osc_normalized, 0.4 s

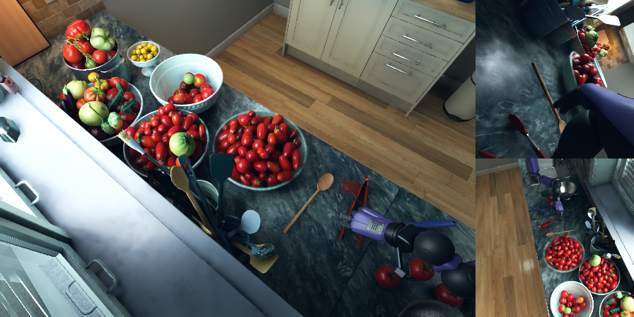R 377 118 99, 12 -34 -93, 97 24 4, 88, tips 15 -4 122, 24 98 121, 6 99 123, -8 32 78, -19 32 71. Base. Camera 505 528 929, 33 -38 -86, -78 -63 -1

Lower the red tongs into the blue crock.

[-0.099, 0.039, -0.187, -0.026, 0.034, 0.007, -0.88, 0.000, 0.000, 0.000, 0.000, 0.000, 0.000, 0.000, 0.000, 0.000, 0.000, 0.000, 0.000, 0.000, 0.000, 0.000, 0.000, 0.000, 0.000]
